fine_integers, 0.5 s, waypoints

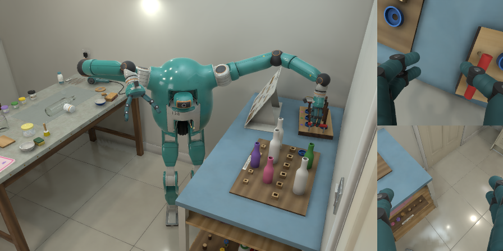R 532 -201 348, 72 27 -65, 35 -94 0, 126, tips 0 -75 146, 12 74 147, -12 74 147. L 318 708 137, 14 -8 -99, -97 20 -16, 55, tips 0 37 146, 12 -36 146, -12 -35 147. Base. Camera 1798 -74 1037, -86 5 -51, 7 100 -1
53205,-20063,34843,-26781,-4895,-12444,12610,0,-7496,14555,1152,7370,14671,-1151,7371,14671,31807,70755,13747,-19359,23843,-2342,5470,0,3653,14568,1152,-3551,14646,-1151,-3502,14695,0,0,0

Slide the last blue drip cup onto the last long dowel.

53221,-20056,34844,-26776,-4898,-12444,12610,0,-7487,14560,1152,7360,14675,-1152,7360,14675,44203,61684,8438,-11578,28040,575,5525,0,3609,14574,1151,-3510,14647,-1151,-3537,14699,15,-13,-1
